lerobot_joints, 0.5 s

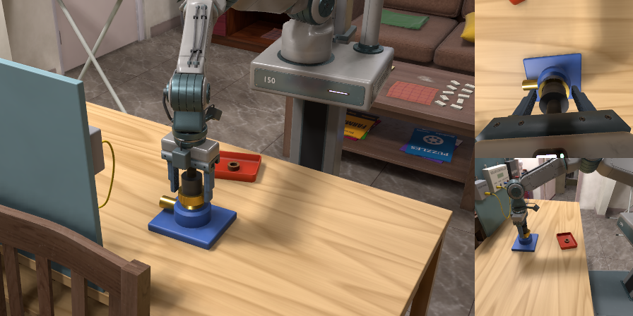R joints 22 71 46 59 -47 67 -157, 730 -25 90, -1 -1 -100, 6 100 -1, 70. Torso joints 556. Base. Camera 1674 485 787, -80 -34 -50, -40 92 1
{"j1.pos": 21.9, "j2.pos": 70.5, "j3.pos": 45.8, "j4.pos": 59.2, "j5.pos": -47.5, "j6.pos": 67.4, "j7.pos": -156.6, "grip.pos": 64, "t1.pos": 555.9, "forward.pos": 0.0, "left.pos": 0.0, "turn_left.pos": 0.0}

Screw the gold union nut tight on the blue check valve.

{"j1.pos": 22.2, "j2.pos": 71.0, "j3.pos": 46.7, "j4.pos": 59.1, "j5.pos": -48.4, "j6.pos": 67.7, "j7.pos": -154.0, "grip.pos": 43, "t1.pos": 557.0, "forward.pos": 0.0, "left.pos": 0.0, "turn_left.pos": 0.0}
